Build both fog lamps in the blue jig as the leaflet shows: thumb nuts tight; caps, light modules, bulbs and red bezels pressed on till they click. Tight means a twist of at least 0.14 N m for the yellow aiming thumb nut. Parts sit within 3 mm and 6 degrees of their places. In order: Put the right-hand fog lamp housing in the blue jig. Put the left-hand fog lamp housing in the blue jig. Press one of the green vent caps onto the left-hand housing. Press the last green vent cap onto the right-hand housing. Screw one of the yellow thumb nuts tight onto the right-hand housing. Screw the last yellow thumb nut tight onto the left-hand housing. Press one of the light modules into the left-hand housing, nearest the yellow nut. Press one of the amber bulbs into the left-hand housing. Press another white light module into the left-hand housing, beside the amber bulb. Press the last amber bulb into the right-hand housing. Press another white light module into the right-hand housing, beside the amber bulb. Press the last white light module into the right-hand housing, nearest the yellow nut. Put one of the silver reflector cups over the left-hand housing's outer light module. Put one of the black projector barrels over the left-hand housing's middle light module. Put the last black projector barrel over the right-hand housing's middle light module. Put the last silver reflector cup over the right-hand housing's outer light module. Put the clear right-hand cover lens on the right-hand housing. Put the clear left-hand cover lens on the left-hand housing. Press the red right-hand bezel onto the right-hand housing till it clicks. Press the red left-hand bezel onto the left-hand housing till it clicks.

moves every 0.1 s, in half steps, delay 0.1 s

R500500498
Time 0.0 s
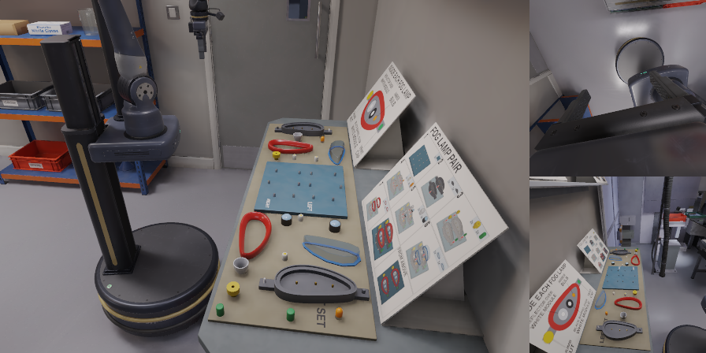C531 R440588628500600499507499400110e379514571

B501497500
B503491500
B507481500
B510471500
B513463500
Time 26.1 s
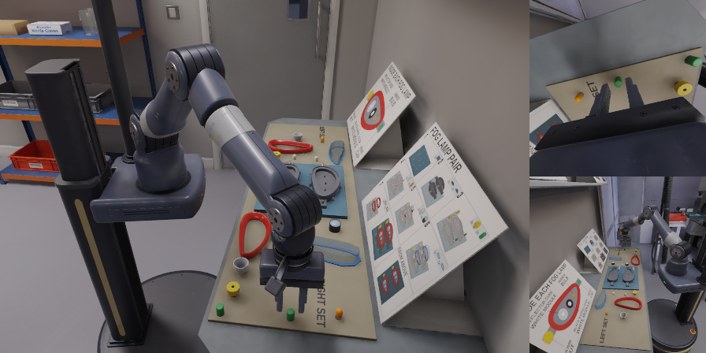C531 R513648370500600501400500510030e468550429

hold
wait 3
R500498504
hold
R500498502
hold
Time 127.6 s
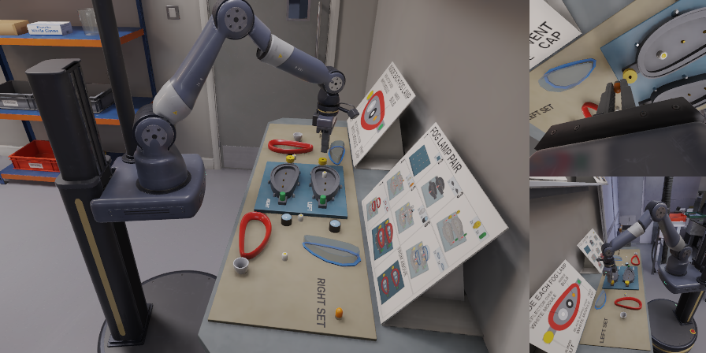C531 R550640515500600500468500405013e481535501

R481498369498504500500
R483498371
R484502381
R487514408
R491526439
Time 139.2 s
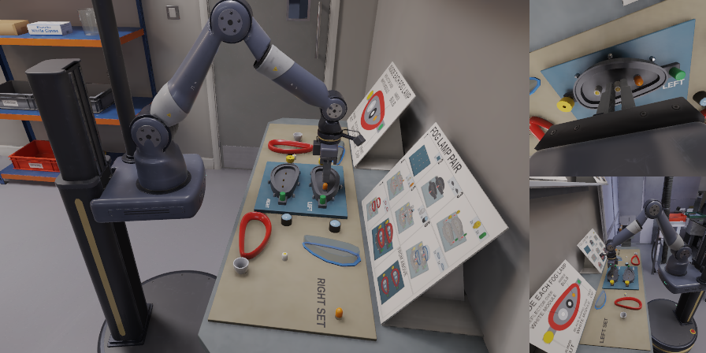C531 R547648486500600500486500401013e482534486

R498510500
R498514500
R498518500
R498522500
hold
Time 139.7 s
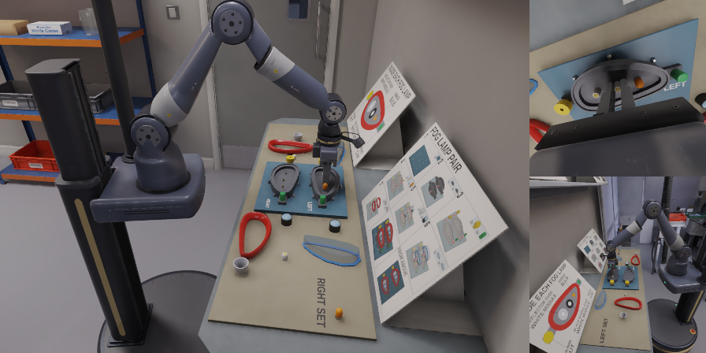C531 R547650485501600500486500401013e483535486

hold
R498506500
R498500500
R498494500
R498490500
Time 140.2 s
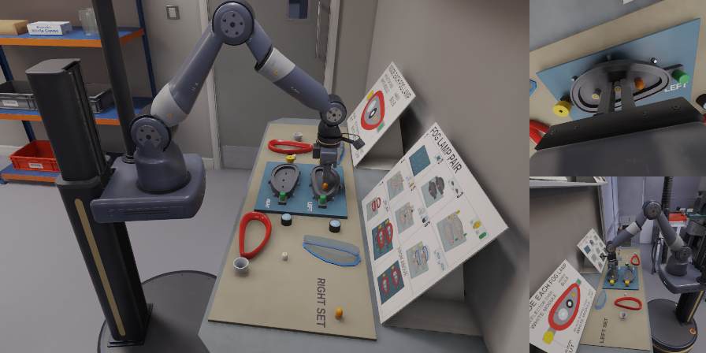C531 R547650485500600500486500401013e484535486

R498490500
hold
hold
hold
R498496500
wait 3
R498502500
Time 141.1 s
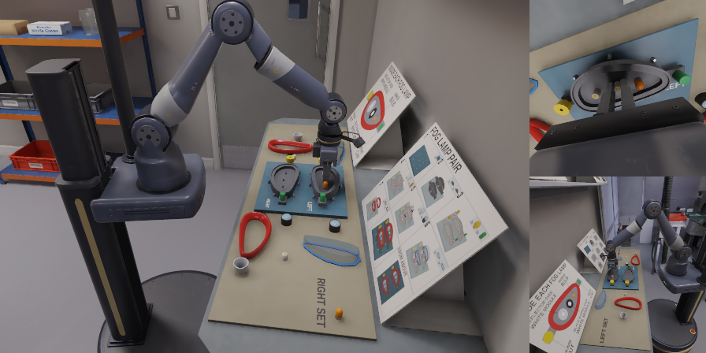C531 R547649485500600500486500401013e483535486

R498508500500500500510
R498506500500500500509
hold
hold
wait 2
R498478498
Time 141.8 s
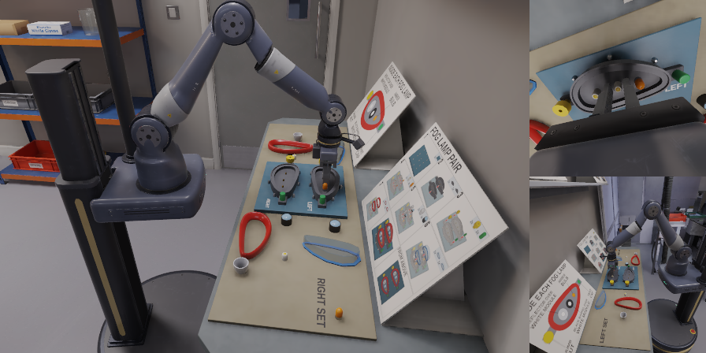C531 R547650486500600500486500401022e484535486

R498458496
R498452486
R496462467
R493478437
R491494408500498500506
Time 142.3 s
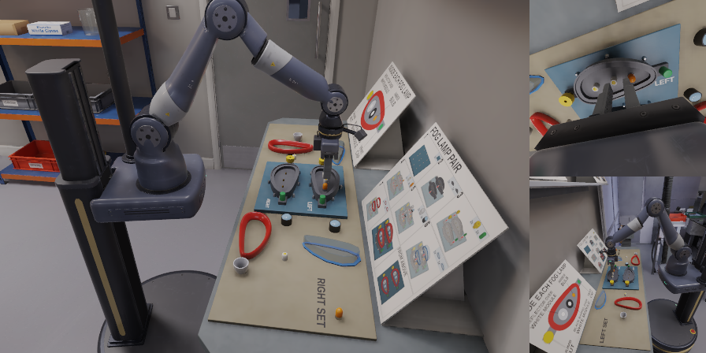C531 R547642482500600500486500401022e479532485

R489498390500496500500
R488498382498496500500
R488500378498496500500
R488500376500496500500
R488500378500496500500
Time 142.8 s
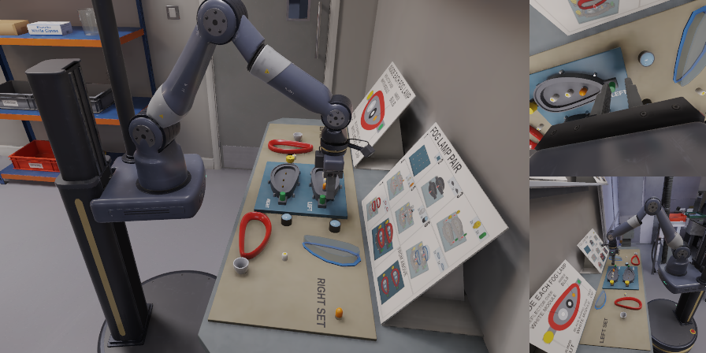C531 R545641453500600500489500401028e478533472

R488498376498496500500
R488500380498496500500
R488498378498494500500
R488498378
R488500378498496500500
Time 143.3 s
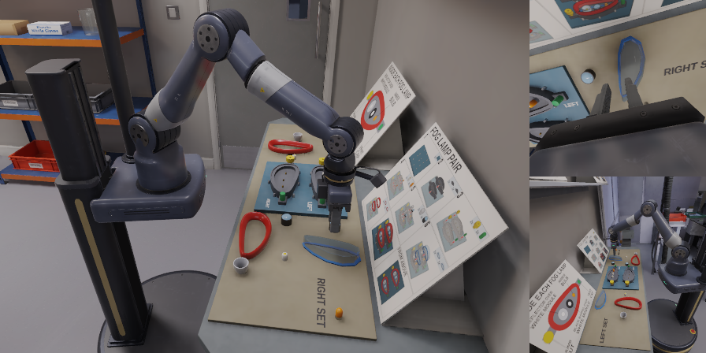C531 R542641419500600501494501400028e479539455

R488500378498496500500
R488498378500496500500
R488498380500496500500
R487504386498496500500
R491516408
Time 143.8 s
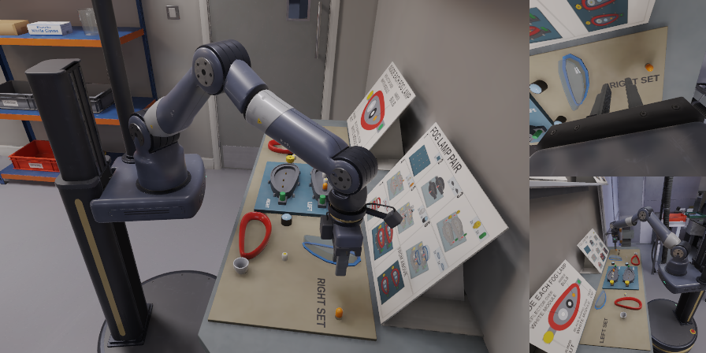C531 R539641386500600501497501400028e480552438

R492530433
R496532465
R497526490
R500512500
hold
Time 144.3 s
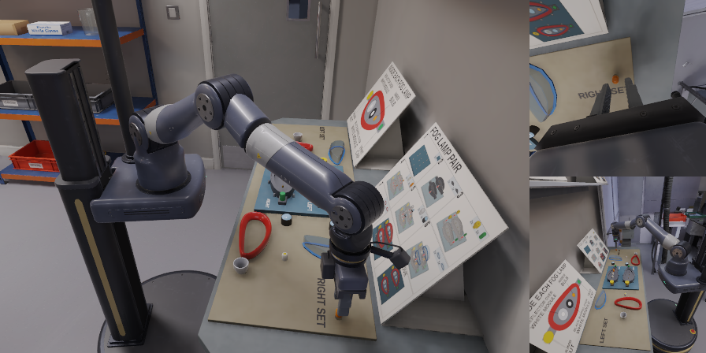C531 R538648370500600500498500400028e481565428

hold
hold
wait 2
R498498504
hold
hold
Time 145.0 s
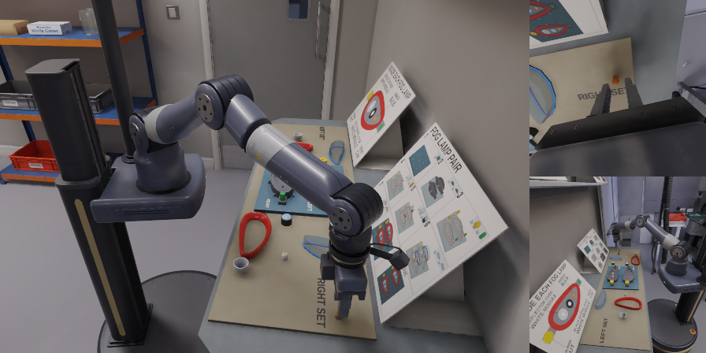C531 R538648370500600500498500400028e481565428

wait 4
R499500506
R499504510
R499516508
R498526502
R498532502
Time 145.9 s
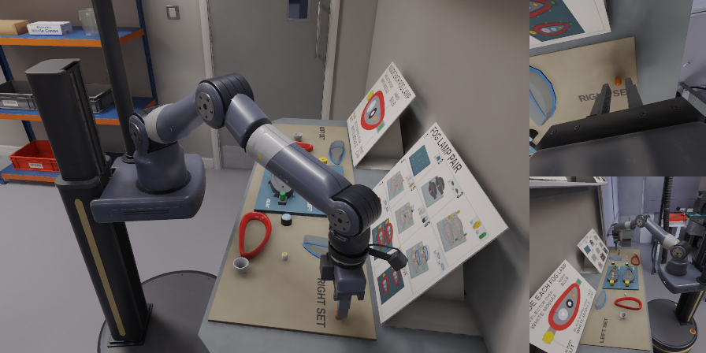C531 R538651371500600500498500400028e481564429

R498528502
R498518502
hold
hold
R500496502500500500479
hold
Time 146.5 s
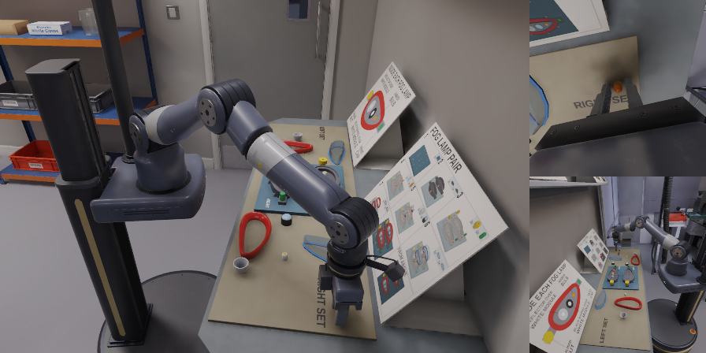C531 R538656371500600500498500400028e482567428

hold
hold
hold
hold
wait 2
R498476502
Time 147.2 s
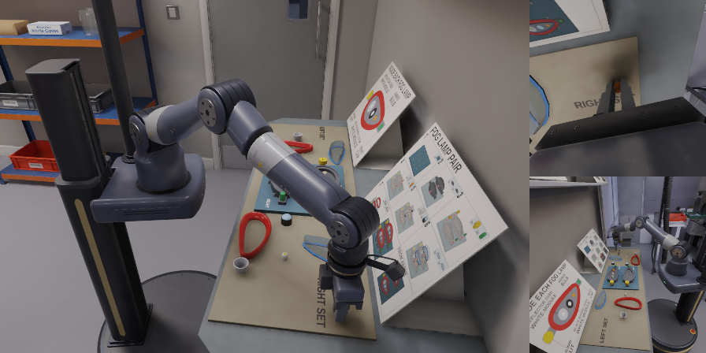C531 R538656371500600500498500400013e482567428

R497452508
R492434533
R484432565
R479446596500498500500
R474470618
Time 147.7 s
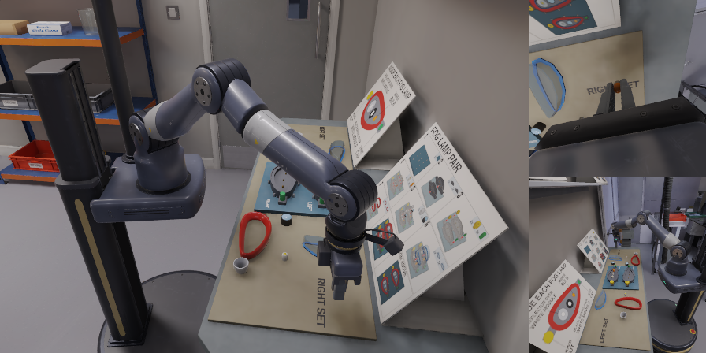C531 R536644378500600500498500400013e479555434

R473488626502498500500
R473496630502496500500
R473498630
R473498630500496502500
R473500626
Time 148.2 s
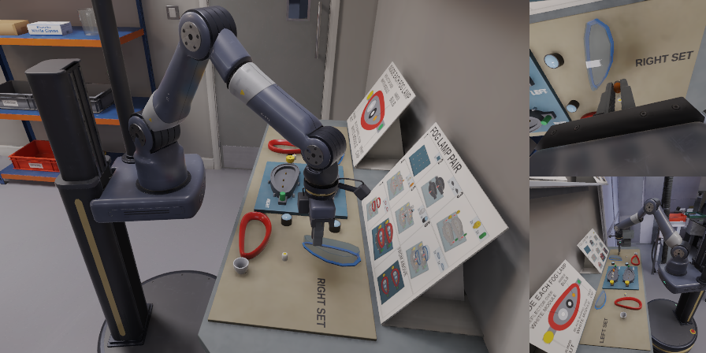C531 R529640412501600500501500400013e472534453

R473500628502496500500
R471498628502496500500
R473498626502496500500
R473500628502496500500
R473500628502496500500
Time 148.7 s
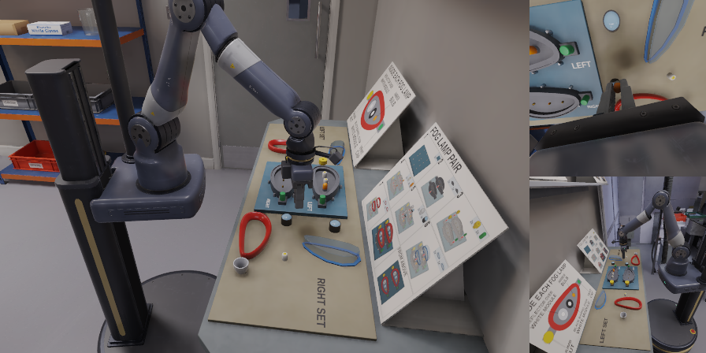C531 R522640446500600499505499400013e464524471

R475498624
R477502614502498500500
R482514586
R489526557
R495530530
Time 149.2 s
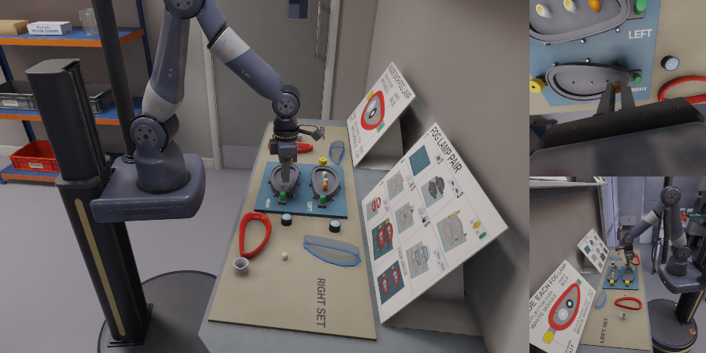C531 R515641477500600499507499400013e459520483

R499528508
R500516500
hold
hold
hold
